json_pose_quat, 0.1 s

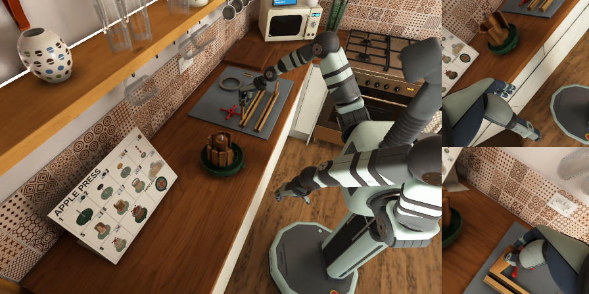R 482 -466 165, 16 30 -94, 91 -40 3, 1, tips 13 29 104, 14 47 106, 6 38 53, -9 36 47. L 304 54 161, -40 5 -92, -80 47 37, 81, tips 13 10 103, 18 -89 104, 3 -89 105, -11 -90 102. Base. Camera 537 508 941, 4 -66 -75, -100 -5 -1
{"right": {"position": [0.482, -0.466, 0.165], "rotation": [0.081, -0.823, -0.541, -0.153], "gripper": 0.001, "thumb": [0.013, 0.029, 0.104], "index": [0.014, 0.047, 0.106], "middle": [0.006, 0.038, 0.053], "ring": [-0.009, 0.036, 0.047]}, "left": {"position": [0.304, 0.054, 0.161], "rotation": [0.160, 0.500, -0.842, -0.127], "gripper": 0.081, "thumb": [0.013, 0.010, 0.103], "index": [0.018, -0.089, 0.104], "middle": [0.003, -0.089, 0.105], "ring": [-0.011, -0.090, 0.102]}, "base": [0.000, 0.000, 0.000]}

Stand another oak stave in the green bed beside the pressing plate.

{"right": {"position": [0.490, -0.412, 0.167], "rotation": [0.082, -0.823, -0.541, -0.153], "gripper": 0.000, "thumb": [0.014, 0.038, 0.101], "index": [0.015, 0.037, 0.103]}, "left": {"rotation": [0.160, 0.499, -0.842, -0.126]}}
